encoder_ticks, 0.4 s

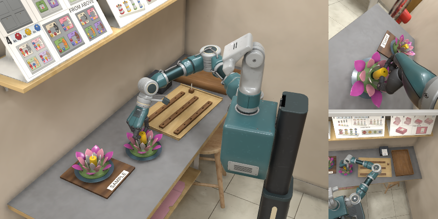R joints 97 57 -105 107 104 -54 -30, 490 -137 83, -4 -14 -99, 27 95 -15, 14, tips 17 26 107, 17 66 108, 6 45 63, -10 42 56, -22 42 51. Torso joints 649. Base. Camera -10 1113 1125, 25 -79 -56, -95 -30 0
3150,2692,853,3268,3235,1428,1712,14,17,26,107,17,66,108,6,45,63,-10,42,56,-22,42,51,649,0,0,2048

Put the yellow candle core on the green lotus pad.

3133,2692,850,3266,3223,1445,1708,0,17,31,105,18,58,105,6,45,63,-10,41,57,-21,42,51,649,0,0,2048
